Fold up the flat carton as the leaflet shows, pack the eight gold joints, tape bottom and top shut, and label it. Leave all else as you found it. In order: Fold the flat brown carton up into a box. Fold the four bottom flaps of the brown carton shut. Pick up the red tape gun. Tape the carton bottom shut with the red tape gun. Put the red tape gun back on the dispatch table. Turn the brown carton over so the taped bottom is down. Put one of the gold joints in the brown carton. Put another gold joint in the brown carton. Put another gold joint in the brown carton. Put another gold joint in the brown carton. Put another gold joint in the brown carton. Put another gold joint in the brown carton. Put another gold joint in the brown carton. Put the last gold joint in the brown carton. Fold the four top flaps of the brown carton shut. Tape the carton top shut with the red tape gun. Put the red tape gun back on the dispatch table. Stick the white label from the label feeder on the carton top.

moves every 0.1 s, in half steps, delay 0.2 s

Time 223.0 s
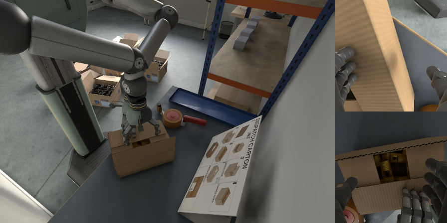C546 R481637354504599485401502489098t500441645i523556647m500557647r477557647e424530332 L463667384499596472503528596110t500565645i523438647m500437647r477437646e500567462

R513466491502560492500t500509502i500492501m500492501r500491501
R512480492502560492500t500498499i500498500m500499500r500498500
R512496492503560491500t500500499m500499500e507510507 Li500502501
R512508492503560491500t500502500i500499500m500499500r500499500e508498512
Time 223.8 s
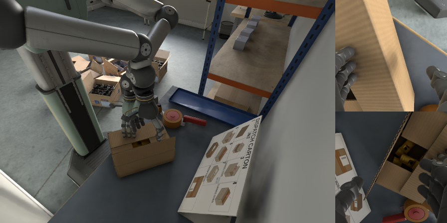C546 R487634352502599487432511573083t500450646i523550647m500550647r477549647e424531333 L463667384499596472503528596110t500565645i523437647m500437647r477437646e500567462

R509534499506560494500
R510532501505560497500
R511530502503560498500e518524527
R512524504503560498500e516516528 Le495502477
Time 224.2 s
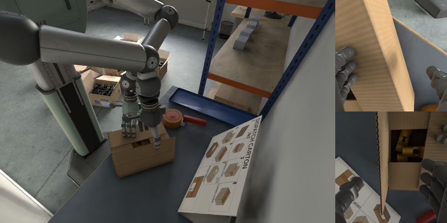C546 R490642352500600491473509596090t500445645i523553647m500553647r477553647e426540335 L463667384499596472503528596110t500565645i523437647m500437647r477437646e500567462

R513516506503560498500 Li500501500
R510512508504556499500e513520527 Lm500502501
R500508514503534501500e509508521 Lr500504502
R493500522502512499500e504494507
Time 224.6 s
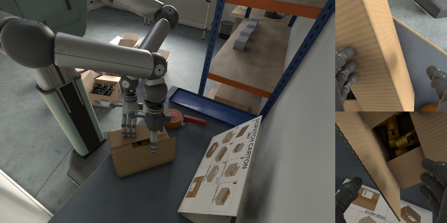C546 R493646353497600494512507599090t500445645i523553647m500553647r477553647e429544341 L463667384499596472503528596110t500565645i523437647m500437647r477437646e500567462

R486500529
R483504533504498499500
R484508534506498498500
R484514534506500498500 Lr500505501
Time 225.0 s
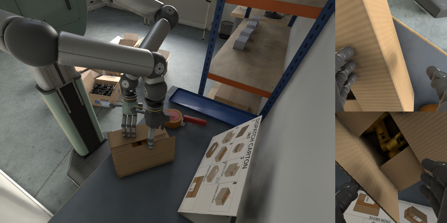C546 R491646360497600495517505598091t500444645i523553647m500553647r477553647e429544341 L463667385500596472503528596110t500565645i523437646m500437647r477437647e500567462

R483520535507500500500t500503501
R483526535510500501500t500505501 Li500501501
R487536528511500498500t500507501 Lm500502500
R491544518511500498500t500508501
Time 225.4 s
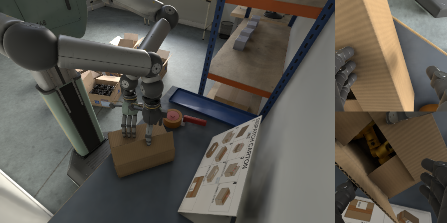C546 R488650367498600500517500599095t500440644i523553647m500553647r477553647e429546340 L463667384500596472503528596110t500565645i523437647m500437647r477437647e500567462

R493546507t500509502
R497544499t500509502
R500540493504500499500 Lr500505501
R502534492t500506501
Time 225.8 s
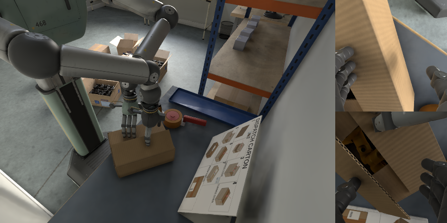C546 R488658368498600502517498599090t500446645i523553647m500553647r477553647e428552340 L463667384499596472503528596111t500565645i523436647m500437646r477436647e500567462

R498532494
R498528497 Li500503501r500506501
R499520498t500501500 Lm500503501
R499516498
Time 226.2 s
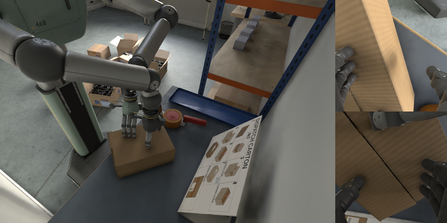C546 R488662367498600502517498598086t500449645i523553647m500553647r477553647e429555342 L463667384499596472503528596111t500565645i523436646m500436646r477436647e500567461

R499516498504498499500t500500501 L498514504i500504501
Rt500499501
L498510504t500499500m500504501r500505501
Rt500498500m500500499r500501500 L498492504t500495500i500506500m500507500r500507500
Rt500497500 L498470504t500492500i500509500m500510500r500509500
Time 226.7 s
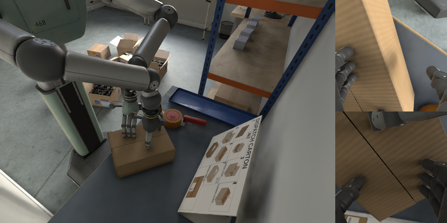C546 R488662368499600502517498598086t500449645i523553647m500553647r477552647e429555342 L463667384499596472503528596111t500565645i523436646m500436646r477436646e500567461

L498440501t500489500i500511500m500511500r500510500
Rt500496500m500501500r500502500 L503422505503500498500t500491500i500511500m500511500r500510500
L529430522499506484500t500493500i500511500m500511500r500511500
Rt500496500 L557448539493512471500t500494500i500511500m500511500r500512500e518452541
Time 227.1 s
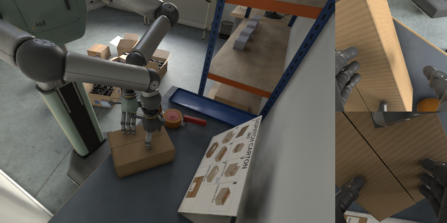C546 R488662368499600502517498598087t500448645i523553647m500553646r477552646e429555342 L463656385500597475503525597089t500555645i523448647m500449646r477448646e502561461

Rt500495500 L573466548491514465500t500493500i500511500m500511500r500512500
Rr500503500 L578480549493512464500t500492500i500511500m500511500r500512500
Rt500494500 L581494547494512466500t500491500i500505500m500505500r500505500
L585504542495512467500t500491500i500505500m500505500r500505500e499496575
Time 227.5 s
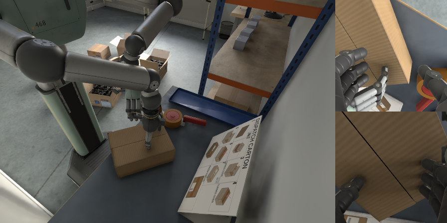C546 R488662368499600502517498598088t500447645i523553647m500553646r477552646e429555342 L476647393518593469517528595071t500549645i523459646m500460646r477461646e505553472

Rr500504500 L583516538497508471500t500491500i500504500e496502570
Rt500494500 L585526535501506476500t500499500i500501500m500501500r500501500e495504565
L583534531504506481500t500494500i500504500m500504500r500504500e494504552
L581538528506504487500t500499500i500501500m500501500r500501500e494504538
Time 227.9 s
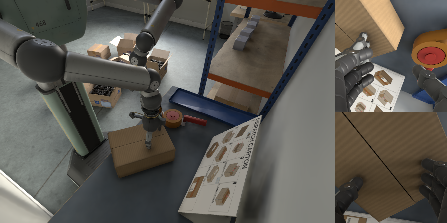C546 R488662368499600502517498598089t500446645i523553647m500553646r477552646e429555342 L498650404538586466531523592056t500540645i523466647m500466646r477466647e505553488

Rt500494501 L580540526509500492500t500495500i500501500e496506519
L583542524512500497500t500494499i500503500m500503500r500502500e499504506
Ri500501499r500503500 L584544521517498503500t500487498i500507499m500506499r500506499e503502486
L584542521519496507500t500499500i500499500m500499500r500499500e505500471
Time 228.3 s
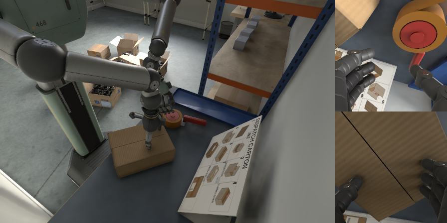C546 R488662368499600502517498598090t500445645i523553647m500553646r477553646e429555342 L516659411543585471533515593051t500536645i523467647m500468646r477468647e504554493

L586536522524496511500i500497500
Ri500500501 L583528520523496513500t500504501
Rr500503501 L548514511516496509500
Rt500495499 L515504504
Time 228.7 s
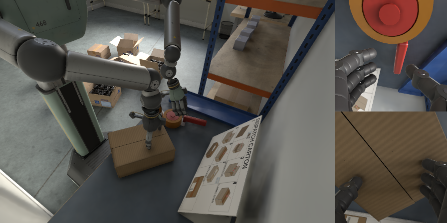C546 R488662368499600502517498598091t500445646i523554646m500553646r477553646e429555342 L533667416538591484531504595048t500533645i523468646m500468646r477468646e505554486

Ri500499500
R496516493
Rr500502500
hold
